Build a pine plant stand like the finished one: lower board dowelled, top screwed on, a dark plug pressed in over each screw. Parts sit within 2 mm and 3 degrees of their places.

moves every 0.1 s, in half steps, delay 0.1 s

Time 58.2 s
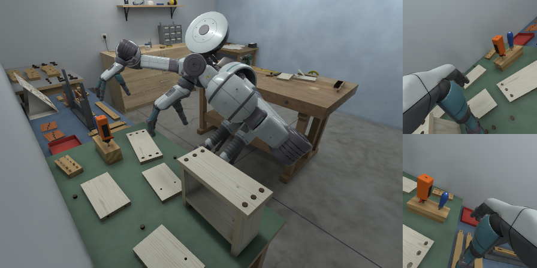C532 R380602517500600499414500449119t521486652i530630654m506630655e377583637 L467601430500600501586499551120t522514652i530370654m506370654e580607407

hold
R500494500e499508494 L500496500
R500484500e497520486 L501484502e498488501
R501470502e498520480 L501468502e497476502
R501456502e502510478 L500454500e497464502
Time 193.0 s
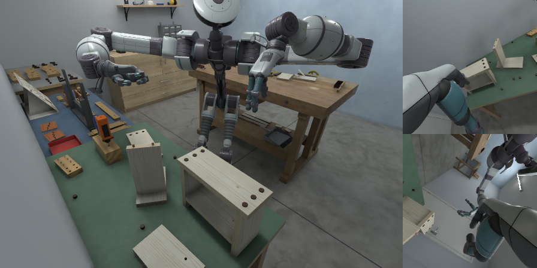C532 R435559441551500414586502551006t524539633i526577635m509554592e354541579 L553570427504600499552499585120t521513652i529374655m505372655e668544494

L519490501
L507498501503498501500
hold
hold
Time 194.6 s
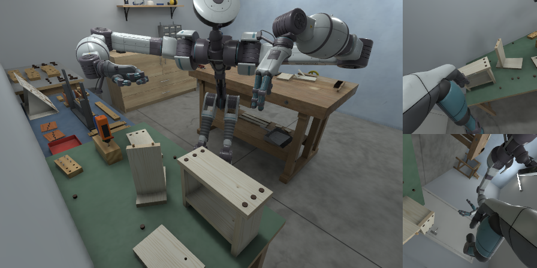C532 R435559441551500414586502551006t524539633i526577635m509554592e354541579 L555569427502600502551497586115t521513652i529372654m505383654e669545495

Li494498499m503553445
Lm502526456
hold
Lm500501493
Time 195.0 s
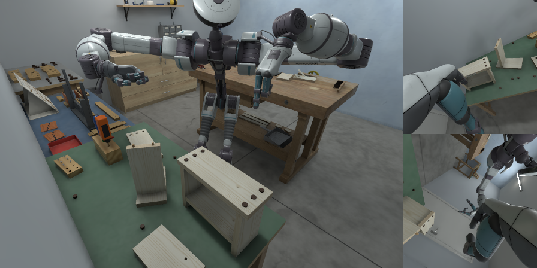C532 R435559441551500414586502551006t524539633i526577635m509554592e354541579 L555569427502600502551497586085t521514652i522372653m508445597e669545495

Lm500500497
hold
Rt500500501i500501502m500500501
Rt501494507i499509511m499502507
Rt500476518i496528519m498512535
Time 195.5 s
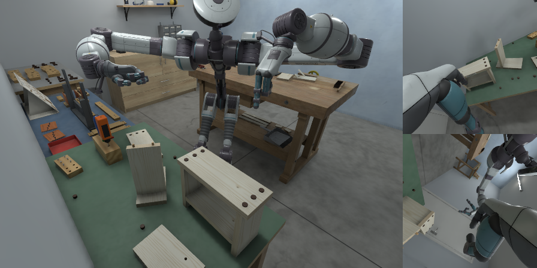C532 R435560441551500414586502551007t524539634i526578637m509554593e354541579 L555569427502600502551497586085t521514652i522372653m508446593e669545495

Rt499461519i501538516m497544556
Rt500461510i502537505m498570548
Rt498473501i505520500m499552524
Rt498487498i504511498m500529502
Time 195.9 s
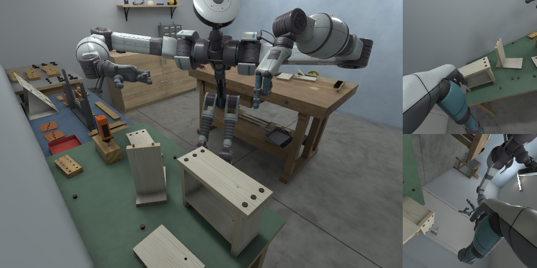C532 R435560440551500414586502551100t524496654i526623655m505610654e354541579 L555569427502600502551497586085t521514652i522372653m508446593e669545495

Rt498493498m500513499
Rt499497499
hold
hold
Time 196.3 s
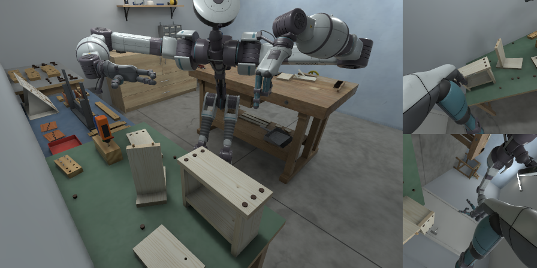C532 R435560441551500414586502551119t521486652i530630653m505630654e354541579 L555569427502600502551497586085t521514652i522372653m508446593e669545495

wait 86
B501502498
B503506496
B504510494
B506513493
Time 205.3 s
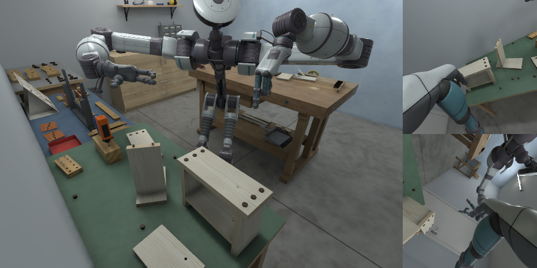C532 R435559441550500414586502550119t521486652i530630653m505630654e355541579 L555569426502600502551497586085t521514652i522372653m508446593e669545492

B507516491
L502500499 B509519489
B510522487
B512525486
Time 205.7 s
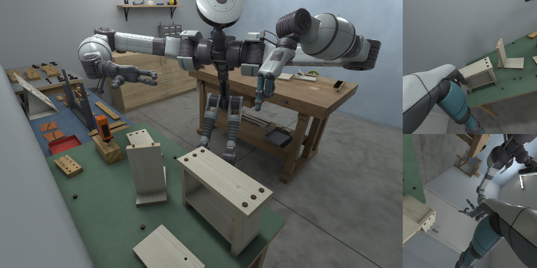C532 R437559438548500412588502548119t521486652i530630653m505630654e361541579 L556569421502600502554497584085t521514652i522372653m508446593e672545483

B513528485
B514530483
B515532481
B516534480
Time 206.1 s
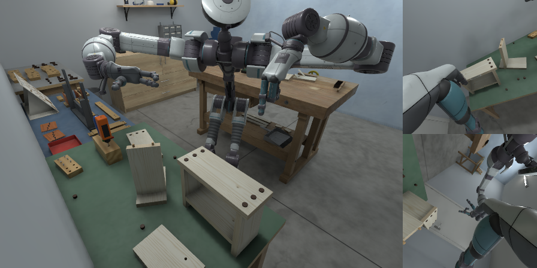C532 R439559434544500410590502544119t521486652i530630653m505630654e370541578 L558569411502600502557497582085t521514652i522372653m508446593e677545467

B517536479
B518538478
B519540477
B519540477
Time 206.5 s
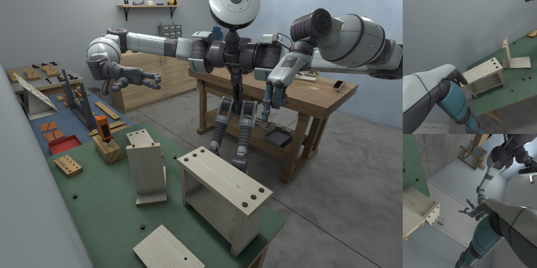C532 R441559429538500408592502538119t521486652i530630653m505630654e382541576 L558569399503600502562497578085t521514652i522372653m508446593e681545447

B519541477
B520541477
B520541476
B520541476
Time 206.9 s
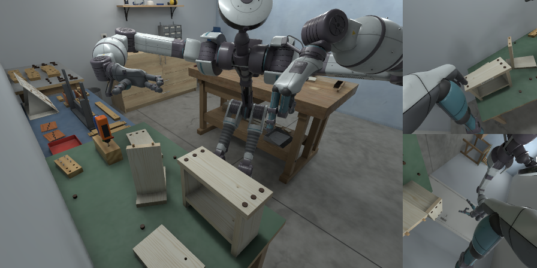C532 R444559421531500405595502531119t521486652i530630653m505630654e395541573 L559569383503600502568497573085t521514652i522372653m508446593e684545424

B519541476
B519540477
B518539478
B518538479
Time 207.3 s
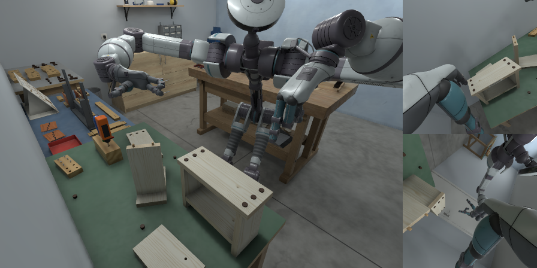C532 R446559416526500403597502526119t521486652i530630653m505630654e407541570 L558569370503600502572497569085t521514652i522372653m508446593e686545402

B517536479
B516534480
B515532481
B514530483
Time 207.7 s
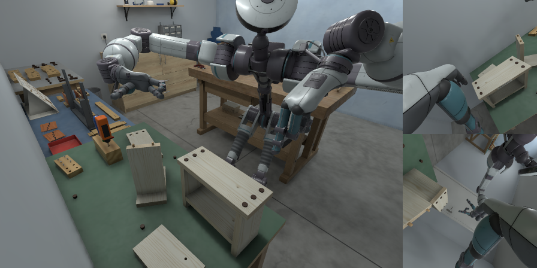C532 R448560410520500402598502520119t521486652i530630653m505630654e417541567 L557569358503600502576497565085t521514652i522372653m508446593e686545383

B513527484
B511524486
B510521488
B509519490
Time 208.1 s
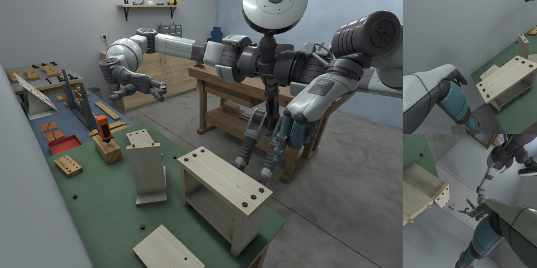C532 R449560405516500401599502516119t521486652i530630653m505630654e424541564 L555569349503600502579497561085t521514652i522372653m508446593e685545369

B507516491
B505512493
B504508495
B503505497
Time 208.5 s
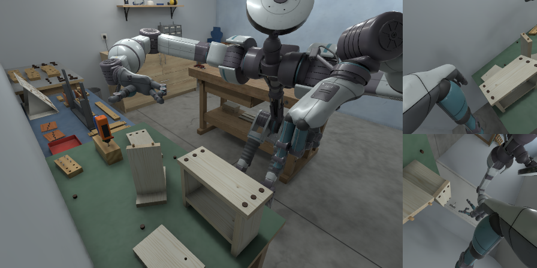C532 R449560403513500401599502513119t521486652i530630653m505630654e428541562 L554569344503600502580497559085t521514652i522372653m508446593e685545362

hold
hold
hold
hold
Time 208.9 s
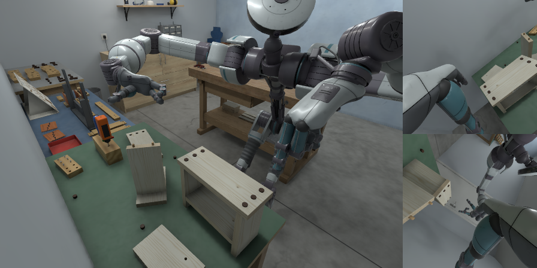C532 R449560403513500401599502513119t521486652i530630653m505630654e428541562 L554569343503600501581497559085t521514652i522372653m508446593e685545361

hold
hold
hold
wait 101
R502514503t500501500i500499500m500499500
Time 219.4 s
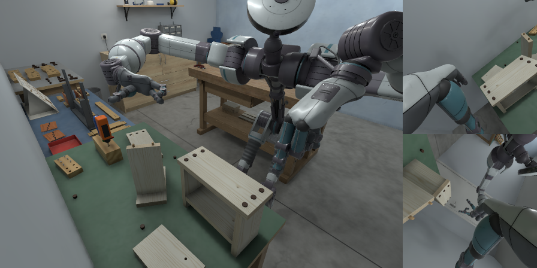C532 R449560403513500401599502513119t521486652i530630653m505630654e428541562 L554569343503600501581497559085t521514652i522372653m508446593e685545361

R504530507500498500500
R507554512
R507574517499496498500
R509588520501496497500e498530504
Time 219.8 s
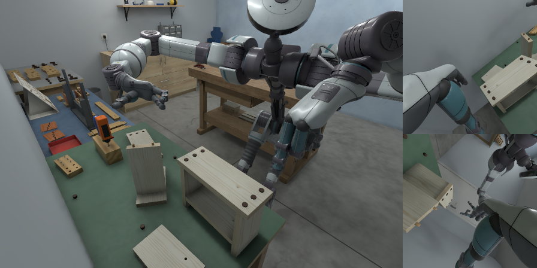C532 R450569405514500401599502514119t522487652i530629653m505629654e428545563 L554569343503600501581497559085t521514652i522372653m508446593e685545361

R510592522501496497500e497526499
R513592518501496497500e496524498
R512594516e497528495
R509590511500496500500e495526487
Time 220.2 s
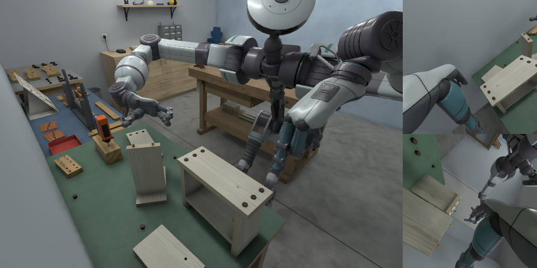C532 R452588409517500401599500517119t522487652i530629653m505629654e427551563 L554569344503600501581497559085t521514652i522372653m508446593e685545361

R504586507e494524481
R502582499
R501580497
R500576496
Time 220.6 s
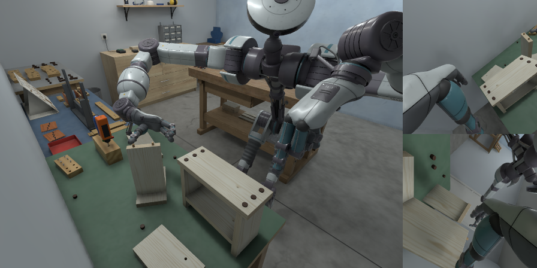C532 R453605410518499402598500518119t522487652i530629653m505629654e426556559 L554569343503600501581497559085t521514652i522372653m508446593e685545361

R499574494e493520472
R498566492
R495558491
R492548491
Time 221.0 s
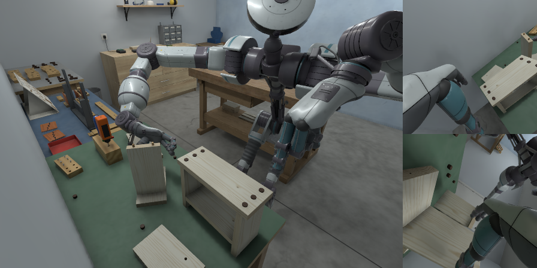C532 R452619408518500402598500518119t522487652i530629653m505629654e425561553 L554569343503600501581497559085t521514652i522372653m508446593e685545361

R491540492
R491532492
R493526492
R495516496
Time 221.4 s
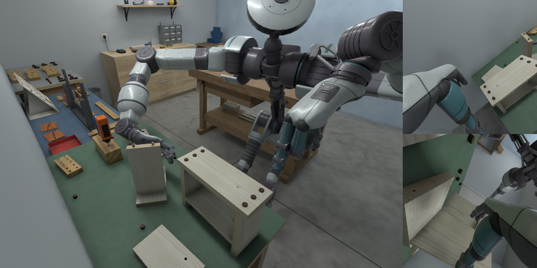C532 R451626406518500402598500518119t522487652i530629653m505629654e424564549 L554569344503600501581497559085t521514652i522372653m508446593e685545361

hold
hold
hold
hold
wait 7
